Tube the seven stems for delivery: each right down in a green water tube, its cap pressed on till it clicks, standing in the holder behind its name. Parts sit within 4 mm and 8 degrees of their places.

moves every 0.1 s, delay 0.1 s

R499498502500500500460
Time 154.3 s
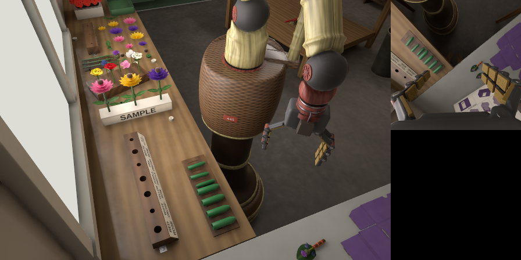C547 R566650368500600500596500471132e555511447

R499497501500496500460
R498495501499490500460
R494497501499482500500
R488500501498474500460
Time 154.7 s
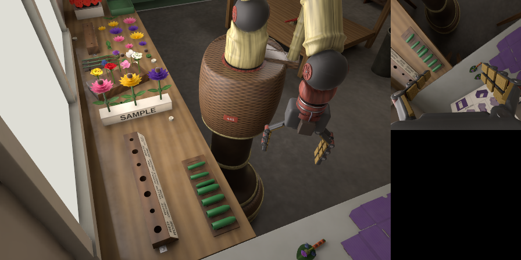C547 R566649368500600499598500479127e555511447

R482508500498469500460
R476515499498467500460
R472524499499466500460
R469529498498465499460
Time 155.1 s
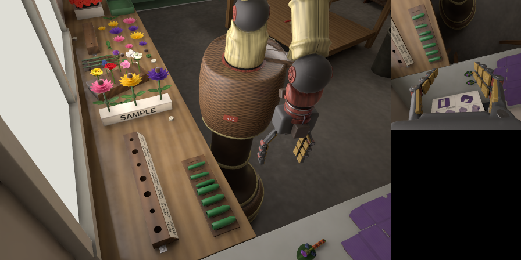C547 R558654367501600497598500522093e552512446

R467533497498465499460
R465535498497466499460
R464538499497466499463
R464539498497465498500
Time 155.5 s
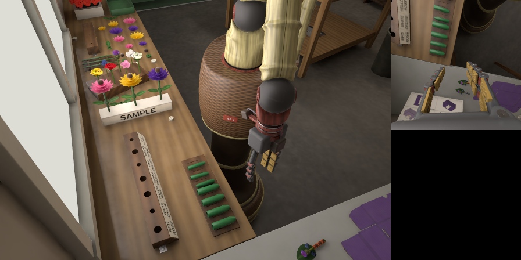C547 R545668366504600496577499564057e546518438

R465540498498465498500
R466540497498465498500
R467540497498466497500
R468540496498466497500
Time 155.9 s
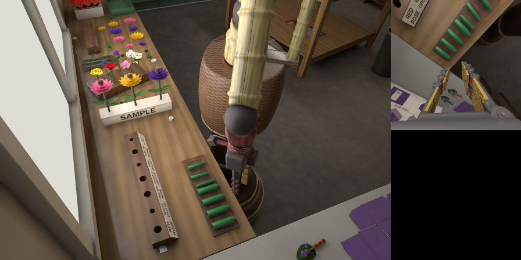C547 R531685364510600497538499593033e537528427

R470538496498467497500
R473534496498468497500
R477529497499472497500
R482524497499476498500
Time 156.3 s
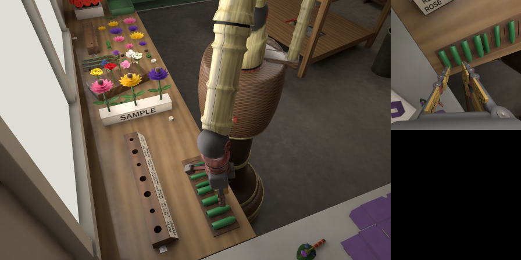C547 R520700362515599502494499600033e526542418

R486518497499481499500
R489514498499485499500
R492509499500489500500
R494506500500493500500
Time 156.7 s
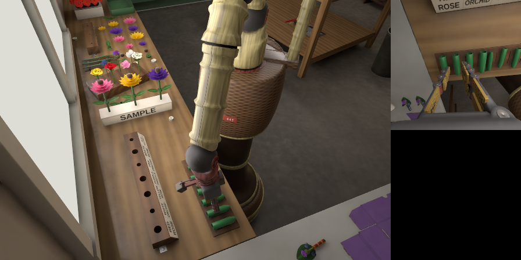C547 R514708360517598505469500595033e521551413

R497502499500496500500
R498501501
hold
hold
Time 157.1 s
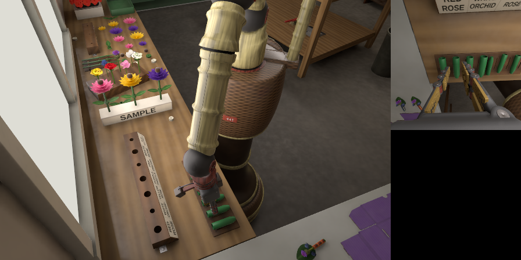C547 R513710360516598507464500593033e520554411

hold
R500498501
hold
R500497501
R500497502
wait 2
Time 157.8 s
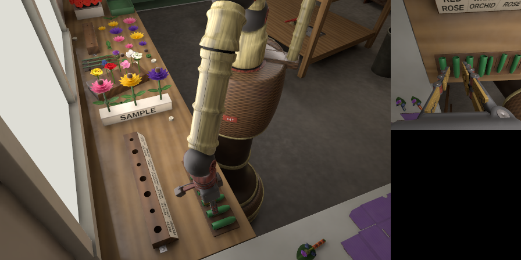C547 R513709360516598507464500593033e520554411

hold
R499507502500500500497
R499515502
R500524503
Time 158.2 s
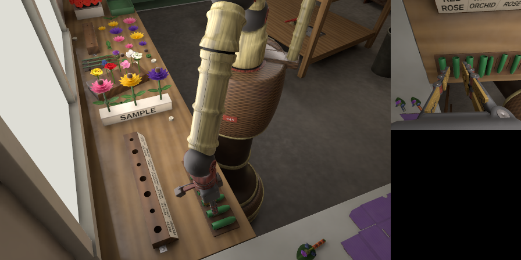C547 R513710360516598506464500593033e520554411

R500524502499500500500
R500522503
R500515502
R500507501
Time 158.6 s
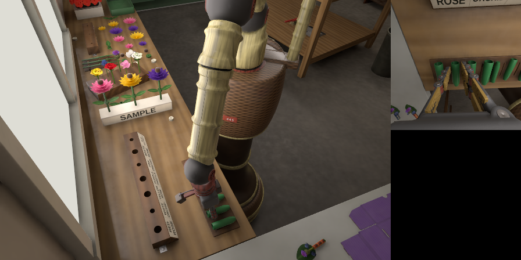C547 R513720360516598507464500593030e519562408

R500502501
hold
R499498502500500500489
hold
hold
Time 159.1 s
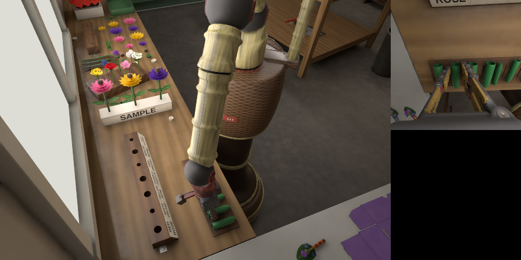C547 R513722361516598506464500593030e519563407

R500499501
hold
hold
hold
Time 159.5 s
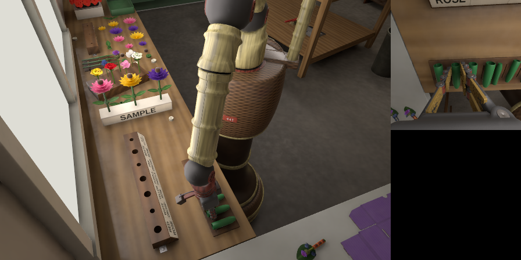C547 R513722361516598506464500593023e519563407

R500498501500500500495
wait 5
R499488501
R499478501499500502500
R497470499497502508500
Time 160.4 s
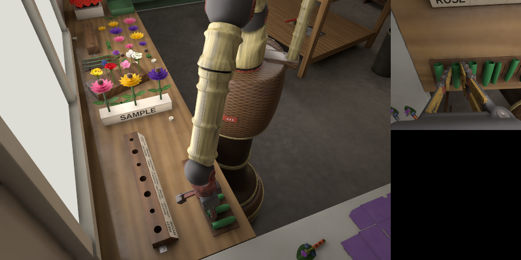C547 R513720360516599506464500593023e519563408

R495470498495503514500
R488469492494505520500
R482468486493506523500
R477470482493506525500
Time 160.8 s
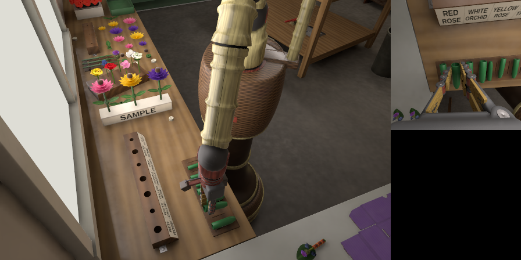C547 R510708358496600499469500595023e525551413

R473473481493506526500
R470475481493506527500
R466477482493505530500
R463480482493505533500
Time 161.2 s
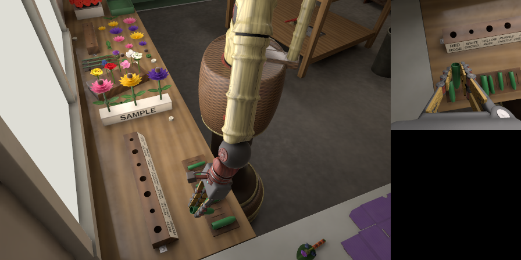C547 R500698351462592492477500597023e534548417

R462485485492504535500
R463489487492503536500
R465495491493502535500
R468498493493502534500
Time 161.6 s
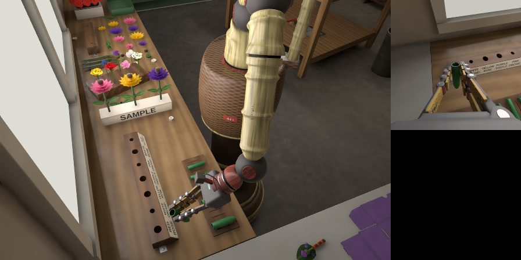C547 R487694346429570488482499598023e541560416

R473502496494502530500
R478504499495502526500
R483505500497502520500
R487505501498501516500
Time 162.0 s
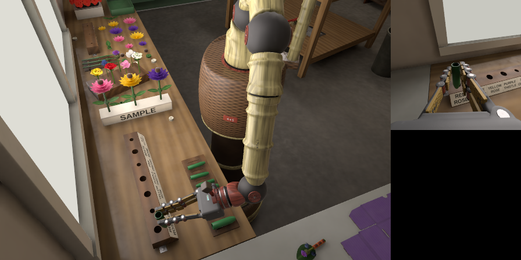C547 R475695343406532487486500599023e543581409

R491503501498501511500
R494502502499501508500
R497500501499500504500
hold
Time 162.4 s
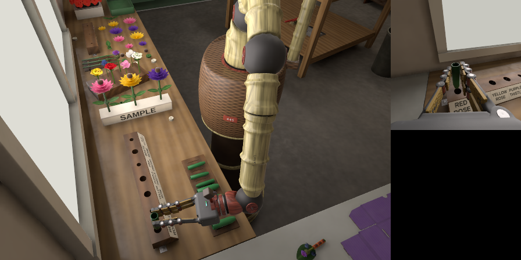C547 R472696343402518488488500599023e543593405

R499498501
Re499510503
hold
hold
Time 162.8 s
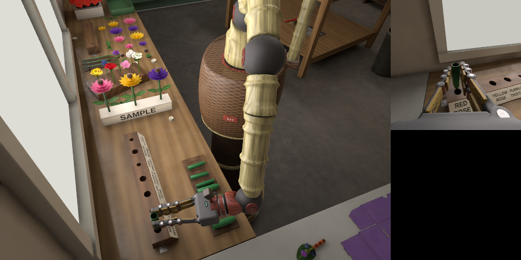C547 R472697342402517488487500599023e543594406

hold
hold
hold
R498498502
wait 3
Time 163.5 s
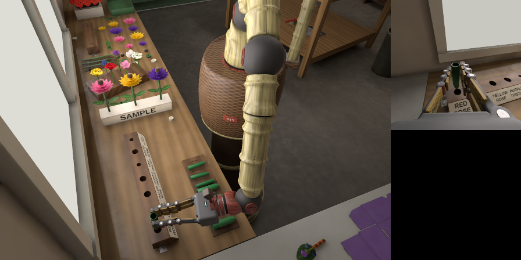C547 R471697343402518488487500599023e542595406

R500505503
R501511504
R501510504
Re500511500
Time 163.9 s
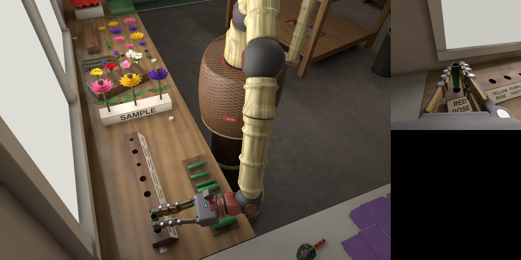C547 R472700343402518488488500599023e543597406

R499498501500500500500
hold
hold
R500504502
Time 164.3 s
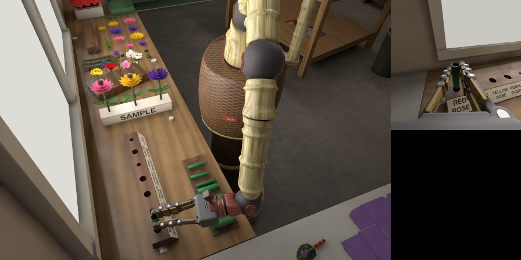C547 R472700343402517488488500599023e543598406

R500510502
R500513502
R499510501
R499510501
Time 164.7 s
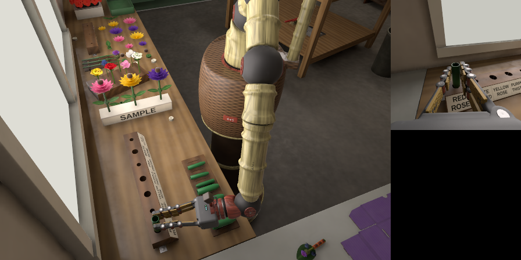C547 R472704343402517488488500599023e543601405

R499512502
R499515502
R499519502
R498515502
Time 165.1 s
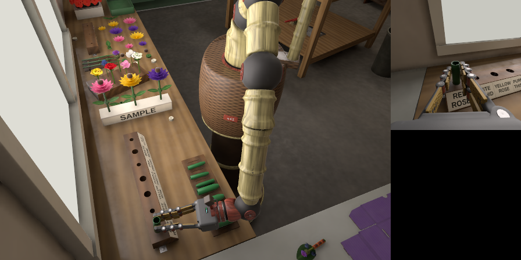C547 R472708343402516488488500599023e543606404

hold
R497503502
hold
hold
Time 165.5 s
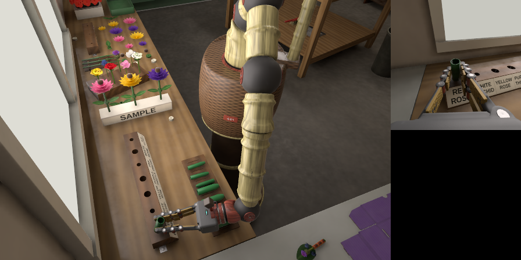C547 R472711343402517488488500599023e543608404

R497499502
R497498502
R498497502
R499497502500501500510
R499497502499501501504
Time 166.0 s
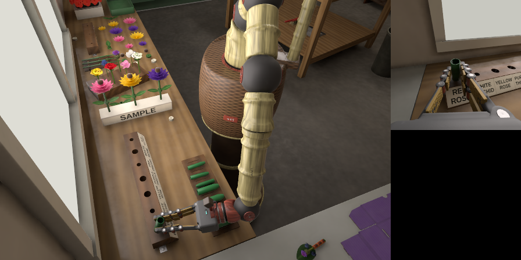C547 R472711343402518488487500599023e543607404

hold
hold
R499498501500500500500
R500499501
